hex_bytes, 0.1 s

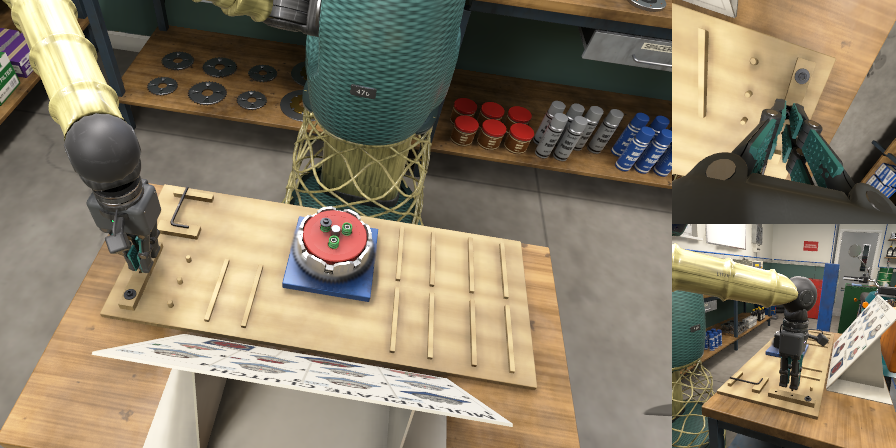R -261 686 471, -1 100 0, -99 -1 16, 8. Camera 752, 6 78 63, 100 -8 0

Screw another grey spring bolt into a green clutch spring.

7CA741768808804844FFA
